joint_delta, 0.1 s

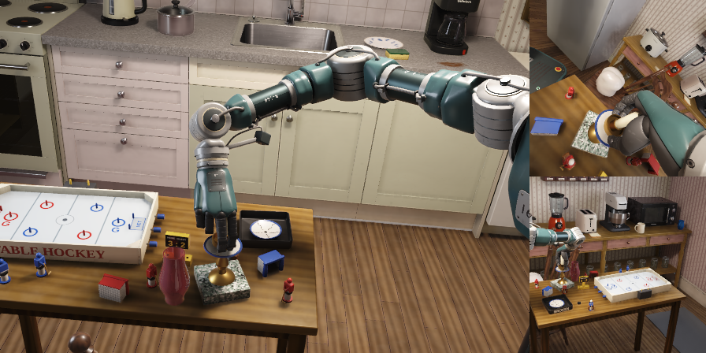R joints 69 73 -81 83 -58 70 98, 480 -349 124, -2 -1 -100, 15 99 -1, 35, tips 12 20 124, 24 70 125, 6 71 125, -10 42 56, -22 42 51. Torso joints 603. Camera 744 472 770, -33 -80 -50, -94 34 7

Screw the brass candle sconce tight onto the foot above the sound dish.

R481569491602448319736485t507539486i497481494m499480492r500500500l500500500
